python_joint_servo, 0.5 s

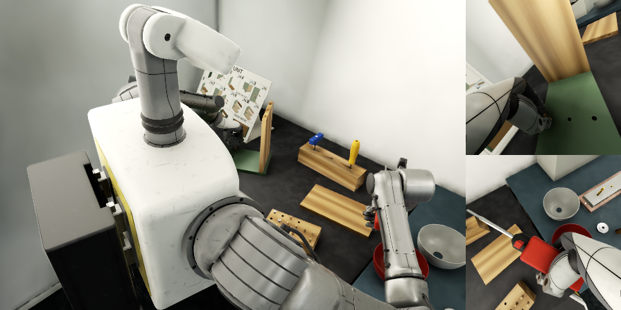R joints 40 26 -40 103 50 -93 109, 620 -41 947, -26 67 -69, 60 -45 -66, 0, tips 17 39 129, 23 56 131, 5 48 129, -11 56 129. L joints 18 69 -40 66 121 -29 -53, 562 630 792, 10 -8 -99, -94 31 -12, 1, tips 16 -38 134, 18 -63 136, 7 -47 74, -11 -45 66. Torso joints 822. Base. Camera -93 -474 1736, 40 68 -61, 87 -50 0
right.servo_j([0.694, 0.462, -0.693, 1.789, 0.868, -1.617, 1.899])
right.gripper.move(0.000)
right.move_thumb(0.017, 0.039, 0.129)
right.move_index(0.023, 0.056, 0.131)
right.move_middle(0.005, 0.048, 0.129)
right.move_ring(-0.011, 0.056, 0.129)
left.servo_j([0.317, 1.210, -0.699, 1.156, 2.105, -0.500, -0.934])
left.gripper.move(0.001)
left.move_thumb(0.016, -0.038, 0.134)
left.move_index(0.018, -0.063, 0.136)
left.move_middle(0.007, -0.047, 0.074)
left.move_ring(-0.011, -0.045, 0.066)
torso.move(0.822)
base.move(0.000, 0.000, 0.000)

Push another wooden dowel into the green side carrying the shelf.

right.servo_j([0.694, 0.463, -0.693, 1.793, 0.866, -1.618, 1.901])
right.move_thumb(0.009, 0.060, 0.123)
right.move_index(0.022, 0.044, 0.126)
right.move_middle(0.005, 0.047, 0.129)
right.move_ring(-0.011, 0.055, 0.128)
left.servo_j([0.315, 1.234, -0.706, 1.188, 2.102, -0.491, -0.908])
left.gripper.move(0.005)
left.move_thumb(0.016, -0.035, 0.134)
left.move_index(0.017, -0.067, 0.136)
left.move_middle(0.007, -0.047, 0.077)
left.move_ring(-0.011, -0.043, 0.070)
